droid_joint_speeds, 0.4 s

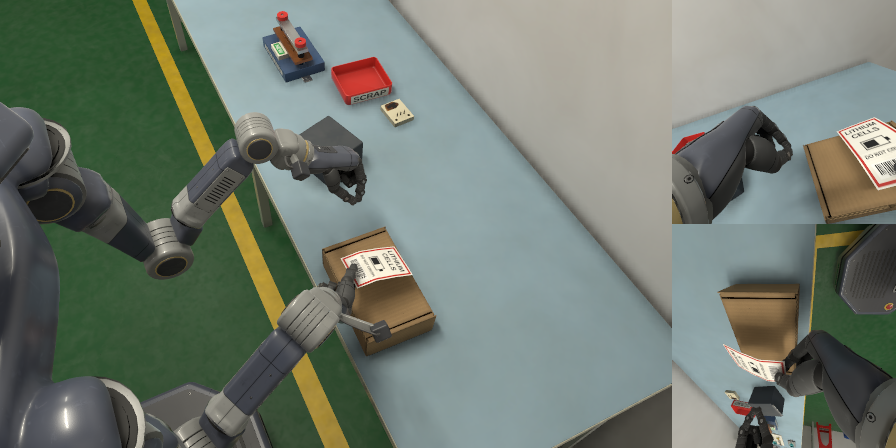R joints -33 17 17 111 15 -91 153, 492 4 138, 66 72 -21, -14 -15 -98, 0, tips 15 39 124, 17 50 125, 6 45 63, -10 43 56, -22 42 51. L joints 4 26 -3 105 15 -81 15, 564 142 159, 21 -35 -91, -98 -10 -18, 0, tips 15 -42 123, 17 -51 124, 6 -44 71, -10 -40 63, -21 -39 57. Torso joints 587. Base. Camera 254 -449 1032, 24 52 -82, 91 -42 -1

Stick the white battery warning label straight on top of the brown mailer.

[0.00, 0.00, 0.00, 0.01, 0.00, 0.00, 0.00, 1.00, 0.000, 0.000, 0.000, 0.000, 0.000, 0.000, 0.000, 0.000, 0.000, 0.000, 0.000, 0.000, 0.000, 0.000, 0.000, -0.17, 0.30, 0.02, -0.65, 0.25, 0.06, 0.18, 1.00, -0.004, 0.050, 0.020, -0.009, -0.048, 0.020, 0.000, 0.001, 0.010, 0.000, 0.000, 0.007, -0.002, 0.000, 0.009, 0.000, 0.000, 0.000, 0.000]
